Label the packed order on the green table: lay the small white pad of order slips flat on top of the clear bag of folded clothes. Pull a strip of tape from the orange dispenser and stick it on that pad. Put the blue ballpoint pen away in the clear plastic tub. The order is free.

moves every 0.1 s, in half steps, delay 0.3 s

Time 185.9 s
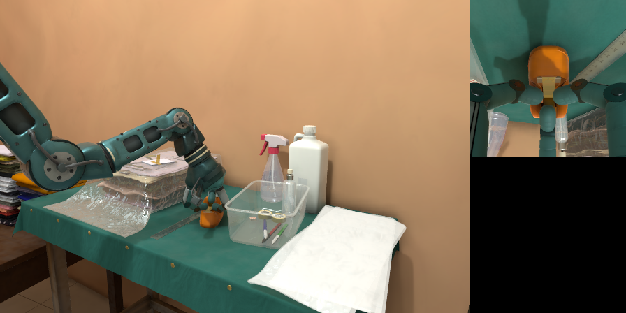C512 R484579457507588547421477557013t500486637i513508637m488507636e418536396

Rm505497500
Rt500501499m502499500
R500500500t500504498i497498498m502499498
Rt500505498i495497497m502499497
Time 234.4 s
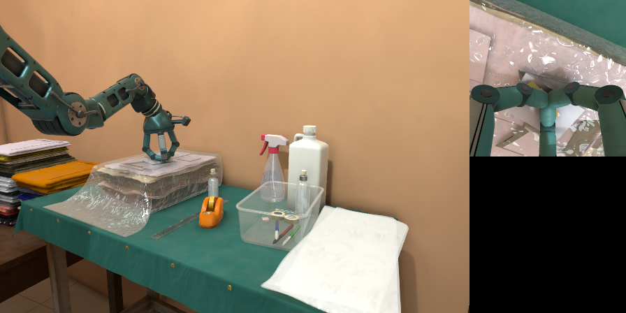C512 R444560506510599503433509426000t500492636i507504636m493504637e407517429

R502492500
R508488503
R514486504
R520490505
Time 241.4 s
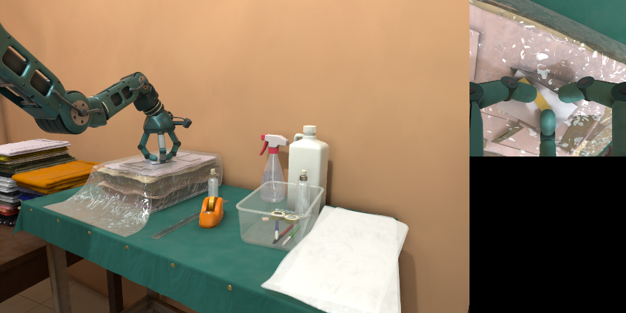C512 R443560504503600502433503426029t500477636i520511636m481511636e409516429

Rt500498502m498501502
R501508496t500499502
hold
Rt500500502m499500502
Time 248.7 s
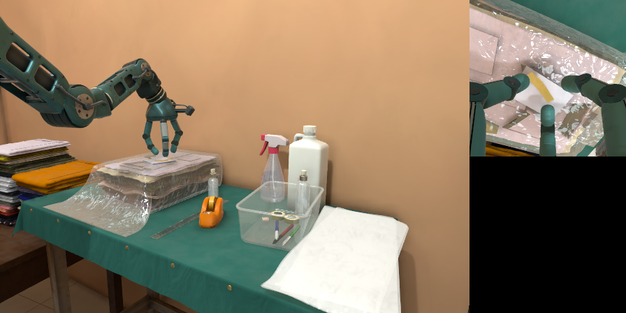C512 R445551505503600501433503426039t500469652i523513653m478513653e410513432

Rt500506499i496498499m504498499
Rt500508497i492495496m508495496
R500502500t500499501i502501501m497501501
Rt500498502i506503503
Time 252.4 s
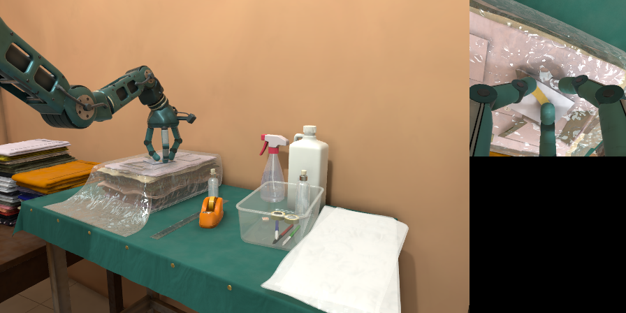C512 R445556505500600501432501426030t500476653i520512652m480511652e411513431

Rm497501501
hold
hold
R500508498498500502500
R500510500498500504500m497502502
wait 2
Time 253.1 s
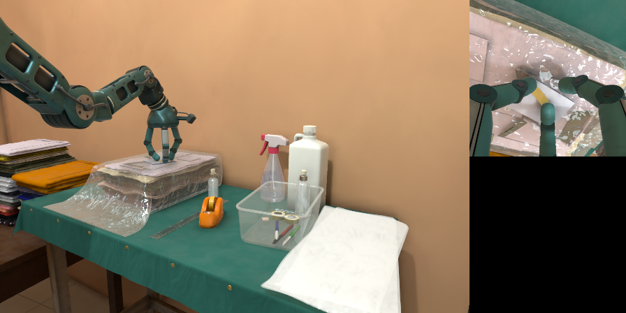C512 R445556504500600501432501426030t500476652i520512652m480511652e411514431

R498510498
hold
Rt500497500i503502500m494503502
Rt500492499i507504500m489506501
R496510498t500491499m488507501
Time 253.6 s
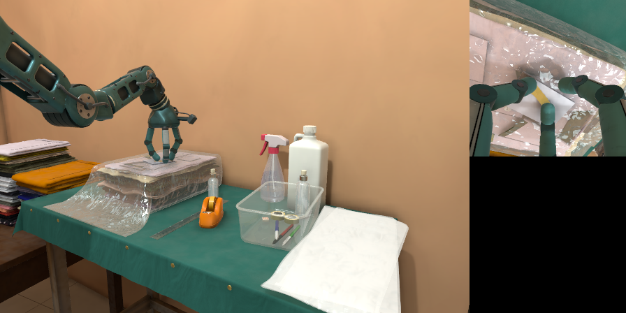C512 R446556505498600501432499426030t500476653i520512652m480512652e412513431

R495508495t500495500i504502500m488507502
R493508495t500500501m489506502
R495508495m491505502
R495508495m493504502
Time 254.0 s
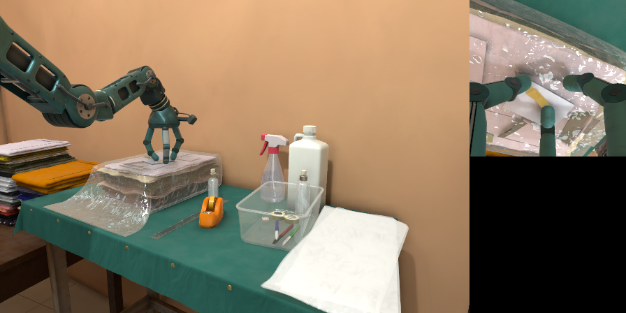C512 R445556504498600501432499426044t500468652i526515652m475514651e412513431

R495508495
R495508495m497502502
Rm499501502
Rt500503499i497498499m501499500
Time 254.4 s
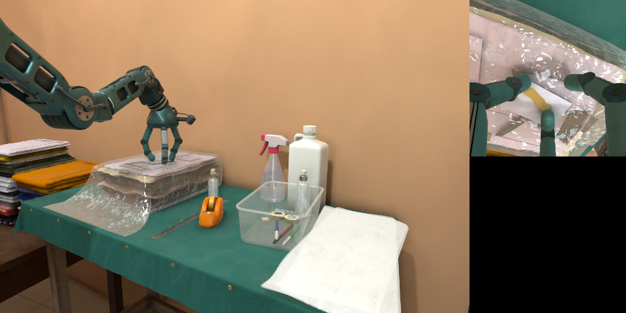C512 R445556504498600501432499426048t500469653i527515652m469518652e411514430

Rt500506498i492496497m507496498
Rt500506498m507496498
Rt500497501i503502501m503498501
hold
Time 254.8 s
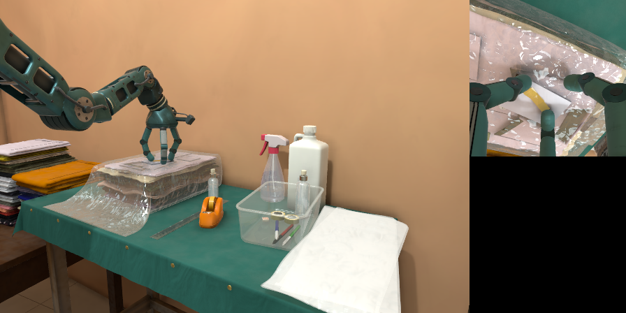C512 R444556503498600501432499426046t500471652i525514652m470517652e411515430

Rt500495501
Rt500498500
R502506498498500500500t500503500i498499500
Rt500505500i496498500m499501500
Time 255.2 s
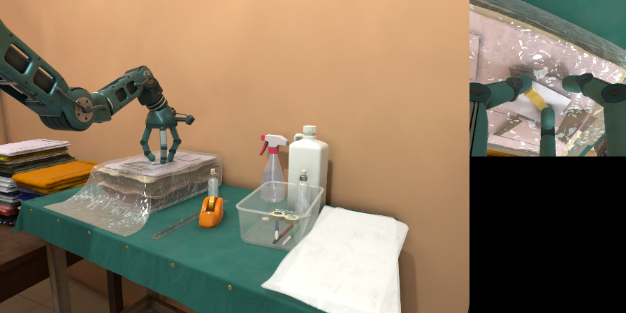C512 R444556503498600501432499426044t500470653i525515652m474515652e411515430

R502504498t500505500
R500502498t500502500i496498500
R500500500t500504498i496498498m506497499
R500498500t500509496i490494495m512493496
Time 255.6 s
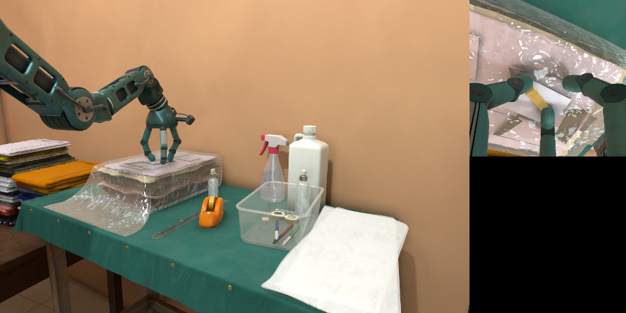C512 R444556503497600500432499426041t500472653i524514652m473515652e411514430

R500496500t500513495i486492493m517490494
R500494500i489494495
R500490500t500511496i495497498
R500486500t500510496m516491493
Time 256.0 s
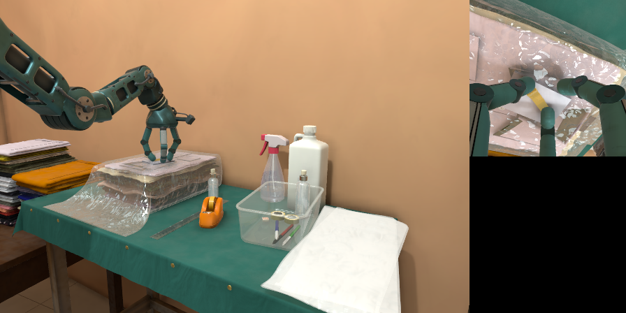C512 R444556503498600500432498426033t500475651i516509649m474515652e411514430

R500486500
R500488500
R500492500
hold
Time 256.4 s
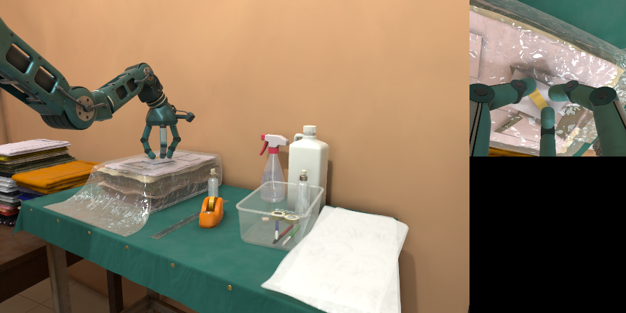C512 R444554503498600500432498426026t500476651i509505646m474515652e411514431

R500498500
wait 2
R500504500
R500508498
R502512498
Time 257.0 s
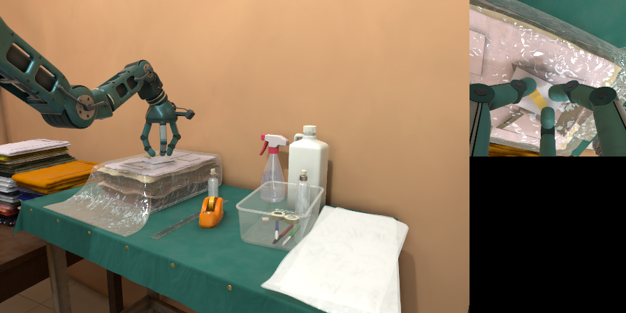C512 R444552503498600500432498426026t500476651i509505646m474515652e411513431

R502510498
R502508498
R500508498
R500506498
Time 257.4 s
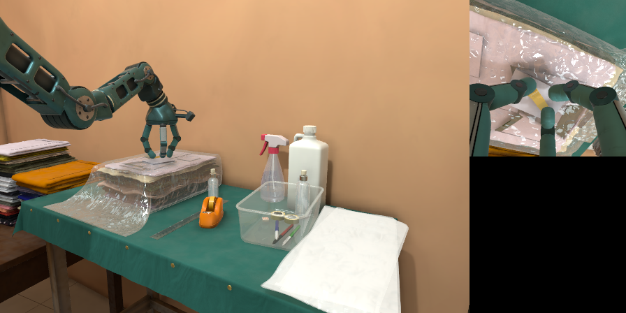C512 R444554503498600500432498426026t500476651i509505646m474515652e411514431

hold
hold
R500500500
R502500500t500505498i505503502m512493495
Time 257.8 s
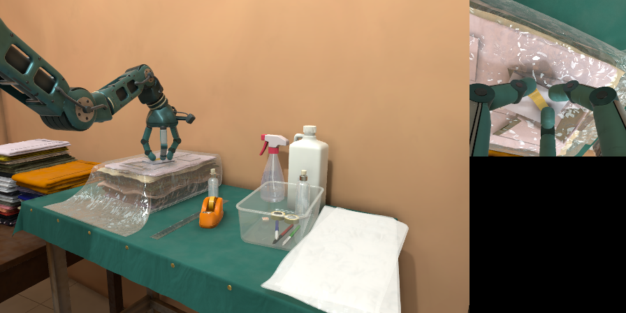C512 R444556502498600500432498426026t500476651i509505646m474515652e411515430

Rt500497500i514508505m503498498
Rt500491501i519511506m497502500
Rt500491501i516509504m496503500
Rt500492501m495503501
Rt500497501
Rt500500501m499501500
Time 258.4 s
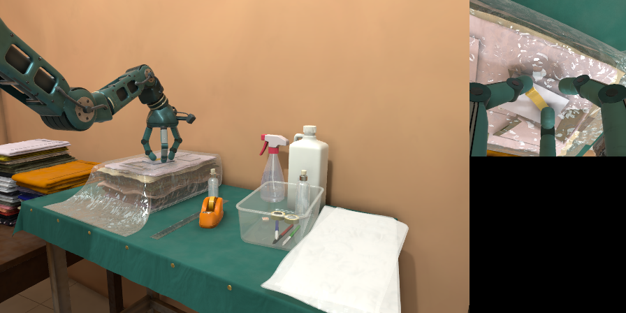C512 R445556503498600500432498426042t500469652i523513651m473515652e411515430

Rt500501500
Rm501500500
R502500498
hold
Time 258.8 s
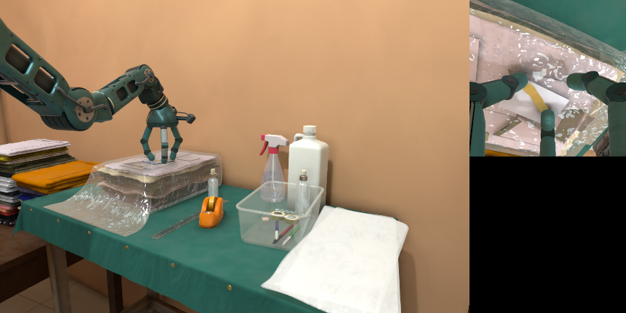C512 R445556503498600500432498426053t500465653i529517652m470517652e411514430

R504500499
R502500500
hold
hold
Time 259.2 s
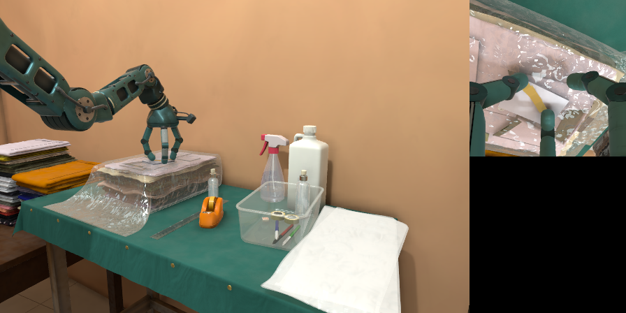C512 R445556502498600500432498426052t500465653i529517652m470517652e411515430

R500496500
R500490500
R500486500
R500484500
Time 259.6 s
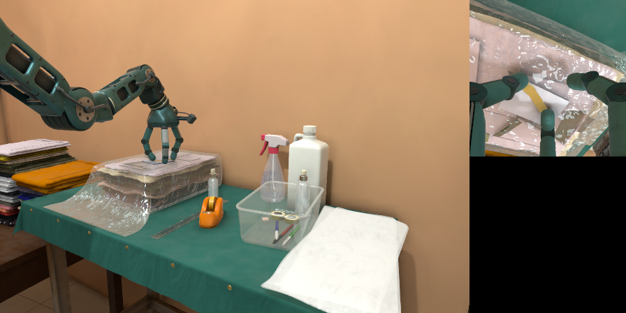C512 R445556502498600500432498426052t500465653i529517652m470517652e412514430

R500484500
R500486500
R500492500
hold
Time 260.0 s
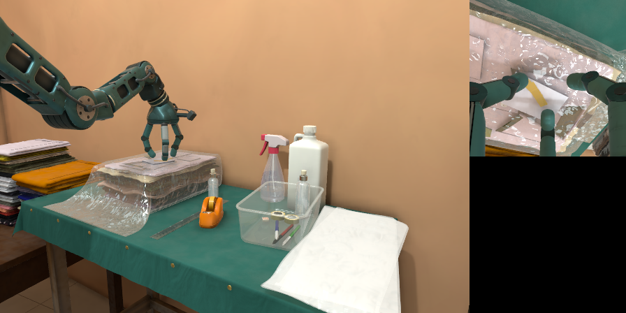C512 R445553502498600500432499426052t500465653i529517652m470517652e412514430

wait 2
R498500500500502500500t500506500i497498501m504498500
R498502502500506500500
R498502504500508500500t500506500i496498500m504498500
R498502504500508500500t500505500i495497500m504498500
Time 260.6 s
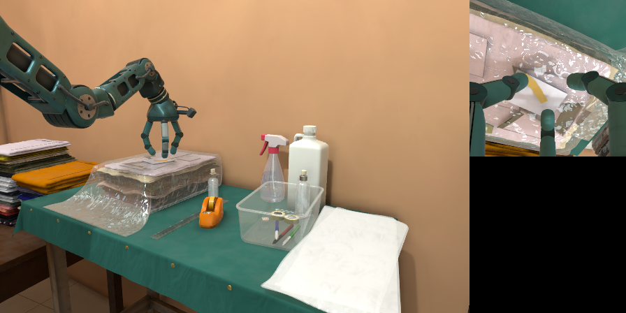C512 R445551502498600500432498426052t500465653i529517652m470517652e412513431

R498502504500508500500t500501500i498499500m502499500
R498502504500510500500t500505498i494497498m505497498
R498502504500508498500t500501500i498499500m502499500
R498502504498508500500t500503499i496498499m503498499
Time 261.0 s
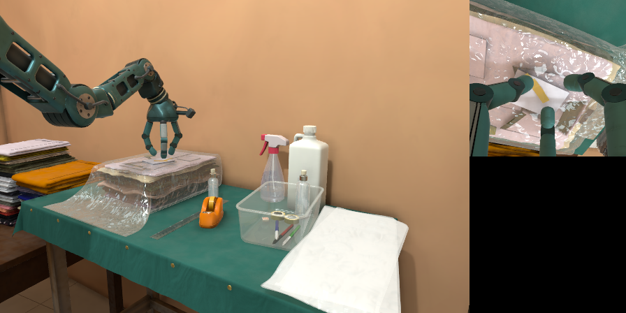C512 R445552503498600500429498429040t500473653i525515653m475515652e411513431

Rt500506498i493496497m507496497
R500500502500502500500t500499501i500500501m500500501
Rt500497501
Ri504502502
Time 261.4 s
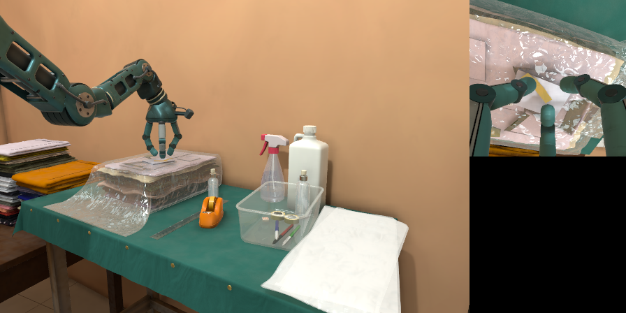C512 R444552504498600500425498434033t500476652i522512652m478513652e411512432

hold
hold
R502506500500496502500
R506512503499492504500
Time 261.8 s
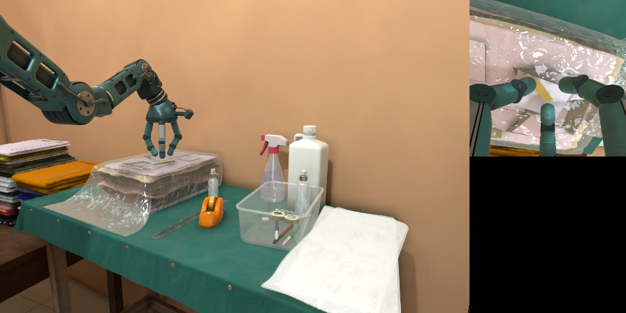C512 R444552504498600500424498435033t500475652i521512653m479512653e411512433

R506514503500492502500
R502512500
R500512500
R500510500
R500508500
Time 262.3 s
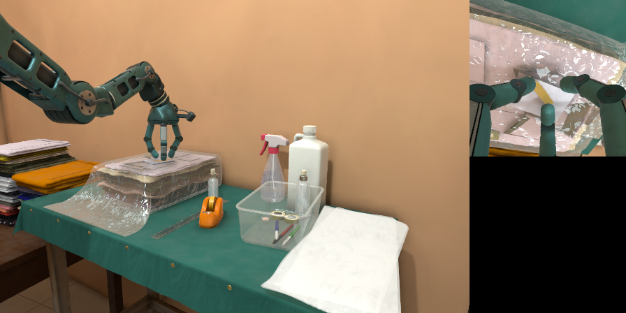C512 R445554504497600499427497432034t500475652i522513653m478512653e412511433

R500508500
R500510500
R500512500
hold
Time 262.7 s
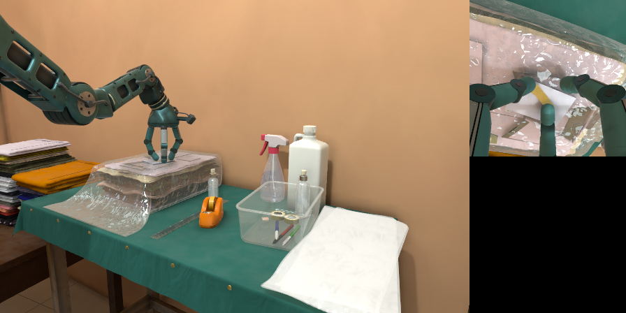C512 R445556504497600499427498431034t500475652i522513653m479512653e411512432

R498514498m498501501
hold
R498512498498500502500m497502501
hold
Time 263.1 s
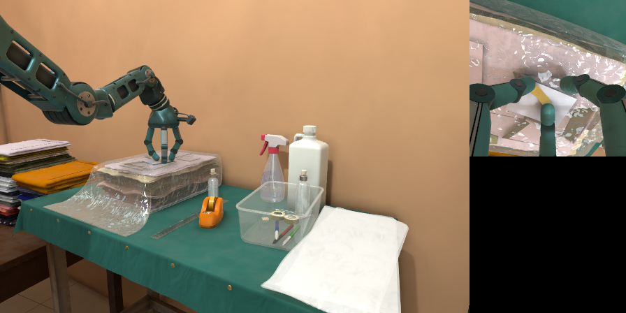C512 R445556505497600500427498431033t500474652i522513653m480512652e412512432

Rm496502502
hold
R498512498
Rt500501501
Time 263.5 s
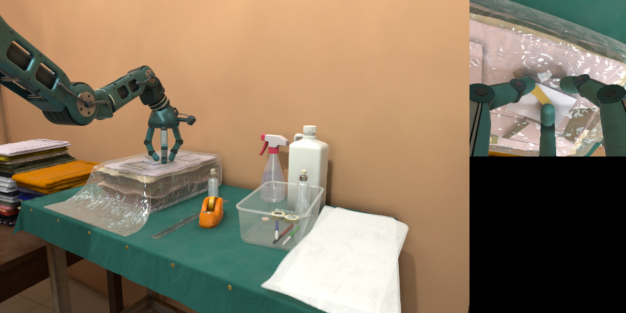C512 R445556505497600500427498431033t500474652i522513653m479512651e412512432

Rm496502503
R500514498498500502500
R500514498496500503500t500501500m496502503
R498516498495500507500
R498520498495500507500t500501499
R498520498495500505500m496502502
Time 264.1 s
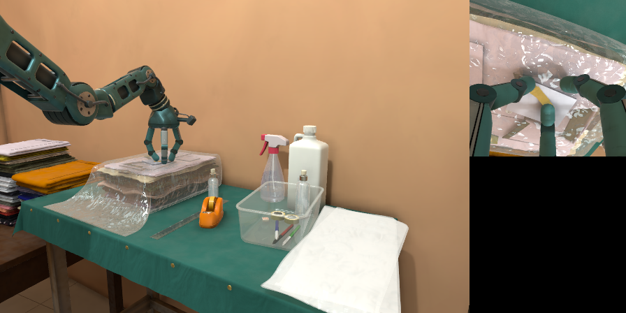C512 R445556505496600501427498431034t500474653i522513653m479512652e412512432

hold
hold
hold
Rt500498500i503502500m494504502
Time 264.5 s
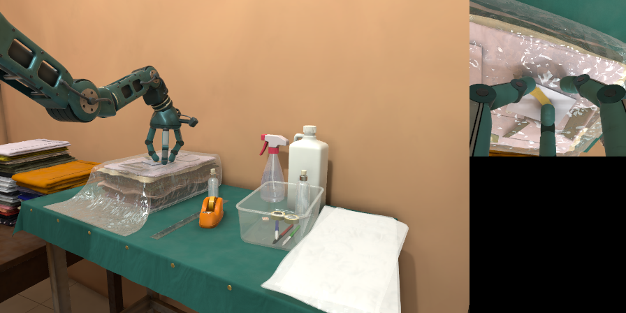C512 R445557505492600500427494431034t500475653i522513653m478513653e413510433

R497516496t500495500i504503500m491505502
R495516495t500494500m491505502
R493516493m490506502
R493516493t500496500m490506502
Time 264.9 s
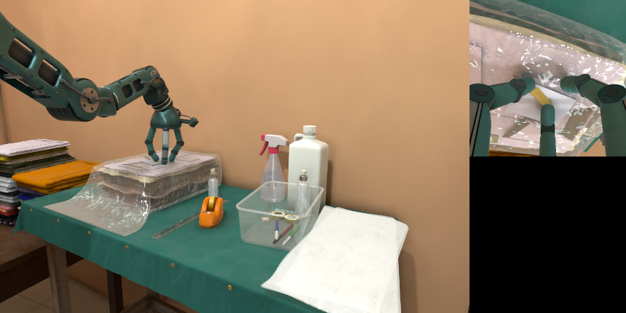C512 R445557505492600499428494431036t500474652i523513653m478513652e413510433

R493516493t500497500
hold
Rt500500501
Rt500502501
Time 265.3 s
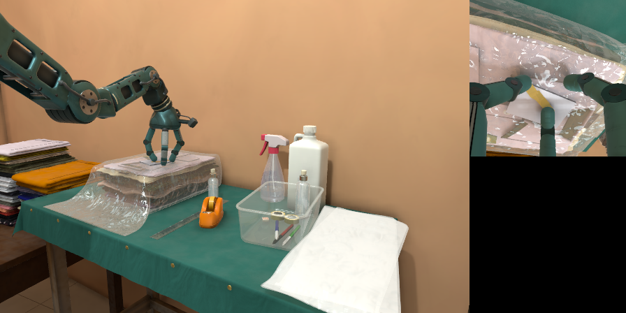C512 R445557504492600499427494432044t500469652i526515653m473515652e413511432

hold
Rt500501500
R494512497m494503503
R494510497
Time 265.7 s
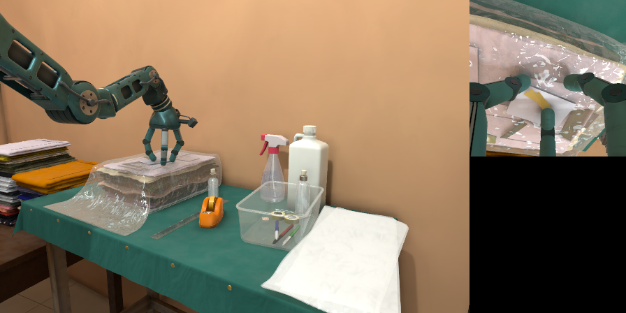C512 R445557504491600499427493432045t500469653i526515653m473516652e413511432

R496508498
R498506498m496502503
R498504500
R498502500m498501502
R498502500m500500501
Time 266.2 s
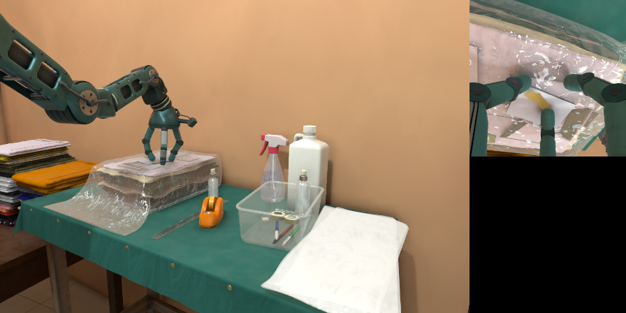C512 R444557504491600499427493432046t500469653i526515653m471517653e413511432

R498500498
R498498500m502499500
R498494500
R500488500500500500500m503498499
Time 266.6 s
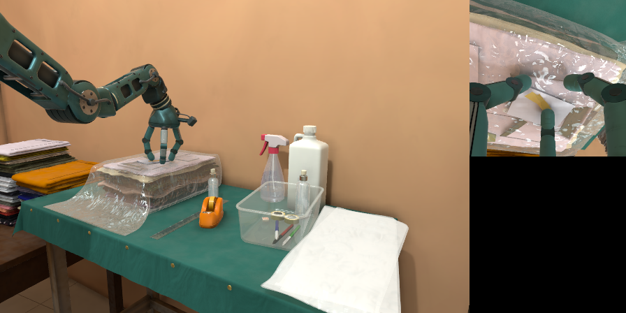C512 R444556504491600498427493432047t500469653i526515653m470518654e413511432

R500482500
R500480500m502499499
R500480500m501499499
R500484500
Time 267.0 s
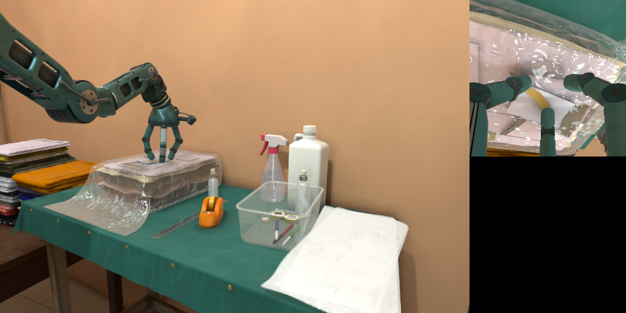C512 R444555503492600498428492432046t500469653i526515653m472516654e413511432

R500488502
R500494500
R500498500
hold
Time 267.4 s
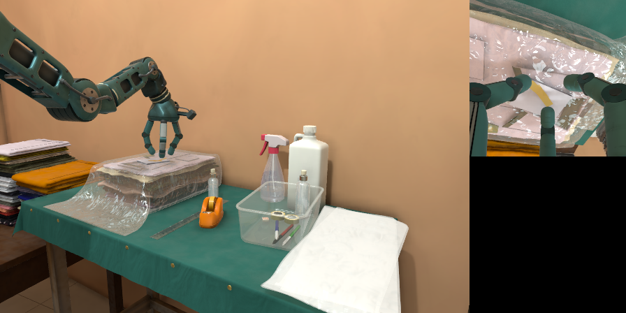C512 R444551503492600498428493432044t500469653i526515653m474515653e413510433

hold
R496502499500500498500t500503500i497498500m503498500
R494506501501500496500t500506500i495497500m505497500
R492508501501502496500
R492506501501502494500t500504499i494497498m506497498
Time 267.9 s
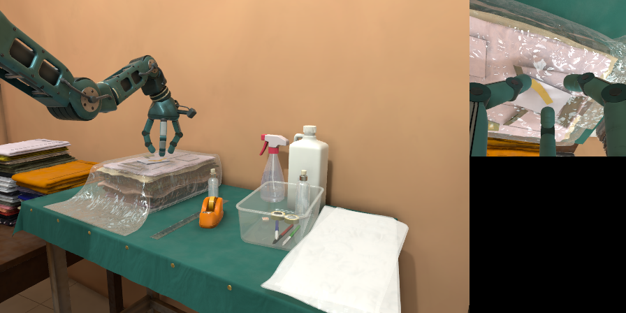C512 R444550503492600498427493432044t500470653i526515653m474515653e413509433

R492506501t500501500i499499500m501499500
R492508501501500496500
R492508501501502496500
R490506501503502494500
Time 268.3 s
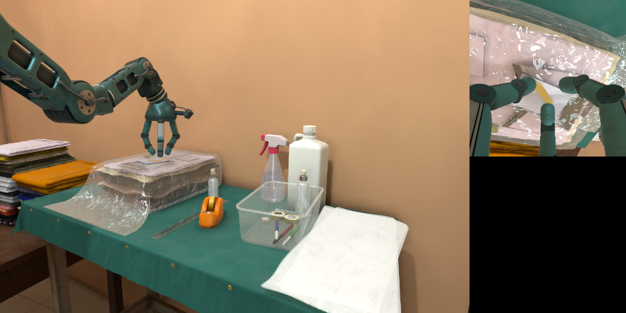C512 R442551504495600499427496432030t500476652i520512652m480512652e411511433

R494504501
R498506500
hold
hold
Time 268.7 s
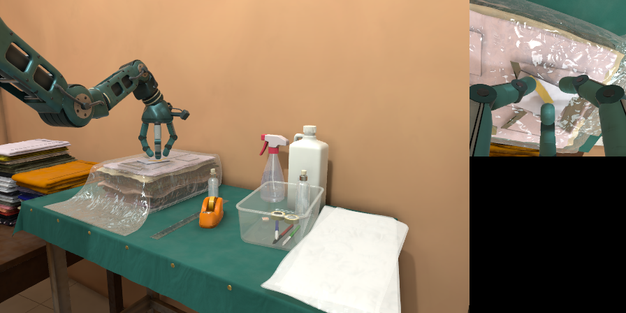C512 R441553504498600500426499433032t500475653i521512653m479512653e409513432

hold
R498502500498500500500t500503500i498499500m502499500
R498504502t500504499i495497498m505497498
R498508502t500502500i498499500m502499500
